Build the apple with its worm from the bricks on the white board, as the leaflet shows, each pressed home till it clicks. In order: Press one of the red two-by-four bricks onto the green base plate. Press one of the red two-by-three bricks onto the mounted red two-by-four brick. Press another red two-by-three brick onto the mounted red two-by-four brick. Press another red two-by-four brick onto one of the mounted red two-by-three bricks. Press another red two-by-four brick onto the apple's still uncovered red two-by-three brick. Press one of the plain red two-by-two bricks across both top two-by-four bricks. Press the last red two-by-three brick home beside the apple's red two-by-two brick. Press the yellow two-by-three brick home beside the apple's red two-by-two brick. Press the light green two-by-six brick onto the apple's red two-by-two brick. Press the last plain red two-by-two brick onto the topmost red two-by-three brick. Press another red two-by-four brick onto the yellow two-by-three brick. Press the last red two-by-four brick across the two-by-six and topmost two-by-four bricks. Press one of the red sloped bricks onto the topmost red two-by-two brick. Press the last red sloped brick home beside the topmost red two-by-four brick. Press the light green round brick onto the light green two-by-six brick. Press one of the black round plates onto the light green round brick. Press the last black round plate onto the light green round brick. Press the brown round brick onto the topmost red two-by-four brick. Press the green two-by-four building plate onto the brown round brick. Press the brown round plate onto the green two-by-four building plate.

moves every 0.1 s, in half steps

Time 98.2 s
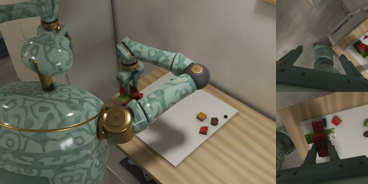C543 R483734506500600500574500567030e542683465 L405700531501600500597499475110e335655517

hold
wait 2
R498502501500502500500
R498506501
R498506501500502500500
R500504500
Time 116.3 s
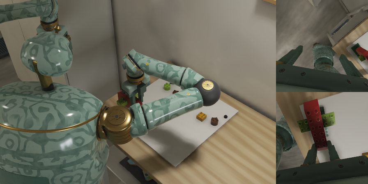C543 R489737490500600500575500566030e549689451 L405700531501600500597499475110e335655517

hold
R500510500
R500502500500500500510
R500500500
R499494498
R499476498
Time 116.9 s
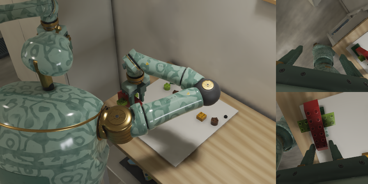C543 R489737490500600500575500566040e549689451 L405700531501600500597499475110e335655517

R504460505500504500500
R520444528500522500500
R538440555500544500503
R551466578500560500500
R559500589500570500500e492496520
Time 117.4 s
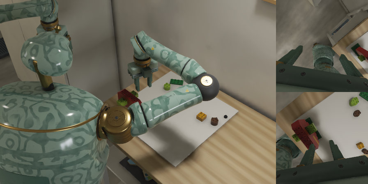C543 R498725503499600500593501536043e548684453 L405700531501600500597499475110e335655517

R562528592499574498500
R562542592501574497500
R561552588502572499500
R559560585502568499500
R555566582502566499500
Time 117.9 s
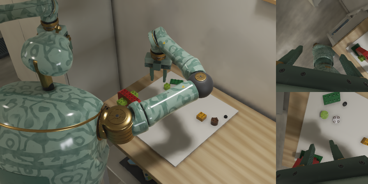C543 R515738527499600499596501471043e545689461 L406700531501600500597499475110e335655517

R551570578503562496500
R546572569503556496500
R539570557502546499500
R525556537502530499500
R511538517502514499500
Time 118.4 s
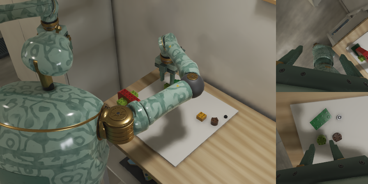C543 R525755542500600499576500435043e540699471 L406700531501600500597499475110e335655517

R503520505
R500506500502502499500
R500500500
hold
R499502498
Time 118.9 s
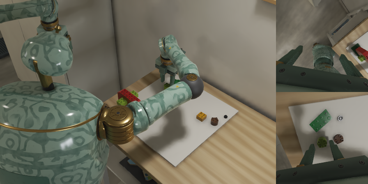C543 R525757542500600500575500434043e539700472 L405700531501600500597499475110e335655517

R498512496
R498524496500498500500
R498526496
R499520498
R499512498
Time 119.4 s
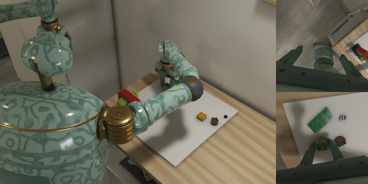C543 R525762542500600500576500435043e539703472 L405700531501600500597499475110e335655517

R499506498500500500460
R500502500500500500460
R500500500500500500470
hold
R499496498
R499480498
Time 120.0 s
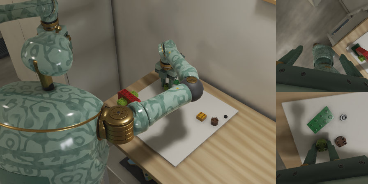C543 R525762542500600499576500435030e539703472 L406700531501600500597499475110e335655517

R499456498
R497424493
R489400486
R463402465500504500500
R437420444500506500500
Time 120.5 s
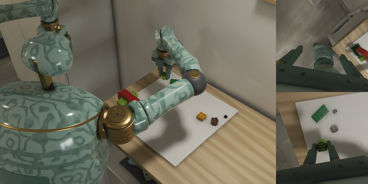C543 R519741536500600501574500433030e541694469 L405700531501600500597499475110e335655517

R425436432500506500500
R420446427498506501500
R416452423498506501500
R413458422498506501500
R413462420498506501500
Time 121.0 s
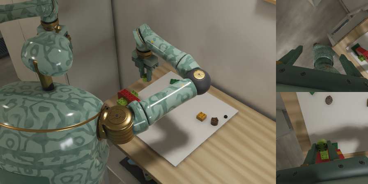C543 R497727517501600501571500429030e543688464 L405700531501600500597499475110e335655517

R412468418498506501500
R410480419496506502500
R411494421496506502500
R423522433499504503500
R441544446499504503500
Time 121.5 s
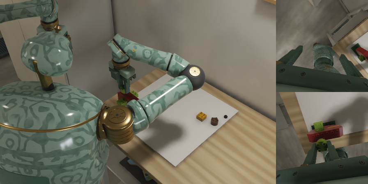C543 R475727498501600501567500426030e539689471 L405700531501600500597499475110e335655517

R468546471
R489538490
R496522497
R499510498
hold
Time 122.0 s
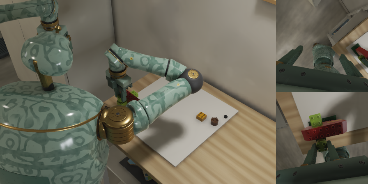C543 R472734495500600500566500425030e538695473 L405700531501600500597499475110e335655517

hold
hold
R501502502
R502504504
R501506502
hold
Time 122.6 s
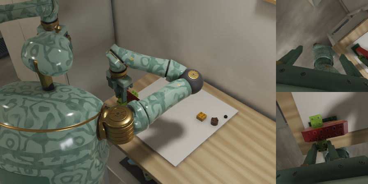C543 R472735496500600500566500425030e539695473 L405700531501600500597499475110e335655517

R499502498
R499502498
R500504500
R500506500
R499508498
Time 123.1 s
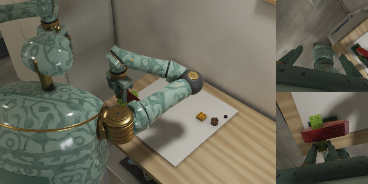C543 R472736496500600500566500425030e539696473 L405700531501600500597499475110e335655517

R499510498
hold
hold
hold
hold
R499510498
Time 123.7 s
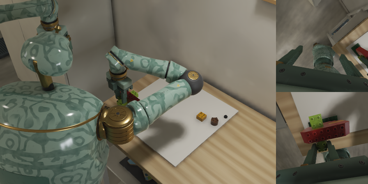C543 R472737496500600500566500425030e539696473 L405700531501600500597499475110e335655517

R499514498
hold
hold
R500506500
R500500500498500501510
hold
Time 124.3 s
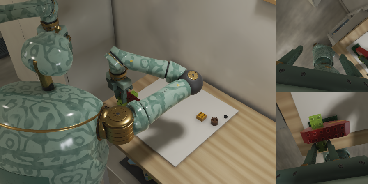C543 R472737496501600500566500425035e538696473 L405700531501600500597499475110e335655517

hold
R501498497
R501494497
R499478498
R506460499
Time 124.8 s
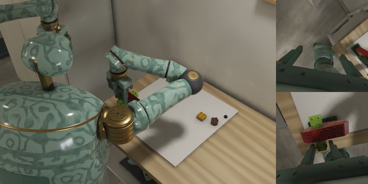C543 R473736496500600500566500425040e539695473 L406700531501600500597499475110e335655517

R539450497500506500500
R575450495500512500490
R602470495500516500500
R615494495500518500500
R620508495499520498500
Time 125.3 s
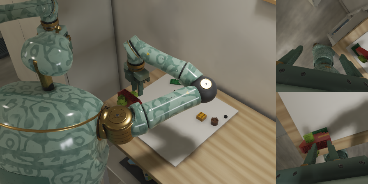C543 R490726495499600500559500419030e549691453 L405700531501600500597499475110e335655517

R619514494499520498500
R619520494501518497500
R622524494501518497500
R620528495499518498500
R620530495499518498500
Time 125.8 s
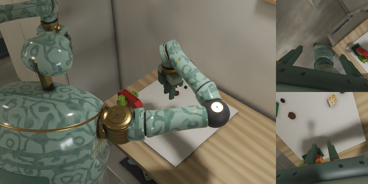C543 R525732493499600500543500410030e554695430 L405700531501600500597499475110e335655517

R617532494501518497500
R617534494501518497500
R617538494499518498500
R615540495498518496500
R614544496500518496500
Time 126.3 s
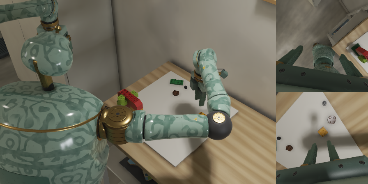C543 R557742492499600499527500404030e554698421 L405700531501600500597499475110e335655517

R612546497501518497500
R603548497501516497500
R588550498501514497500
R561544497501510497500
R532532498
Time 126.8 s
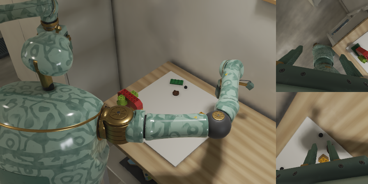C543 R582754491499600500513500401030e554700424 L406700531501600500597499475110e335655517

R512518501
R503508501
R500502500
hold
hold
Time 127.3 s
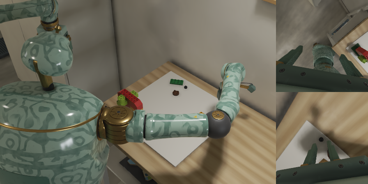C543 R583756491500600500513500401030e554700425 L405700531501600500597499475110e335655517

R497504499
R496510500
R497520499
R500530500
R499530498
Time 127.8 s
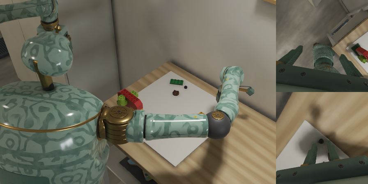C543 R583762491500600500513500401030e554701425 L406700531501600500597499475110e335655517

R497524499500500500491
R497514499
R500506500
hold
R500502500500500500479
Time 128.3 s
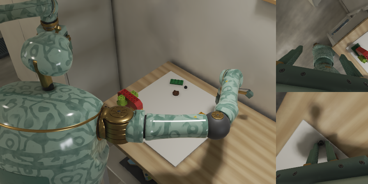C543 R583764491500600500513500401014e554702425 L405700531501600500597499475110e335655517

hold
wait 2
R500500500
R500482500
R499458498
R496422497
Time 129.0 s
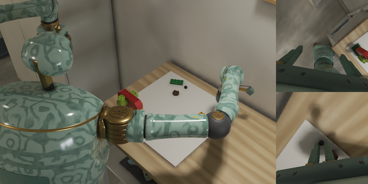C543 R583758491500600500513500401014e554701425 L406700531501600500597499475110e335655517

R486400498500502500500
R452406501
R417424502498504501500
R397444503498506501500
R386456504498506501500
